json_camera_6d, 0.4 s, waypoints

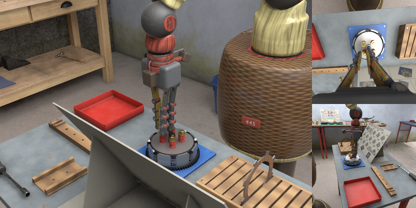R 18 52 966, 4 87 49, 68 33 -65, 16. Camera 620, -3 -87 -49
{"arm": {"position": [0.018, 0.052, 0.966], "rotation": [0.728, -0.359, 0.584, 0.685, 0.332, -0.649], "gripper": 0.016}}

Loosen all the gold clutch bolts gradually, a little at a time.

{"arm": {"position": [0.041, 0.041, 0.985], "rotation": [0.873, -0.266, 0.409, 0.486, 0.409, -0.772], "gripper": 0.016}}
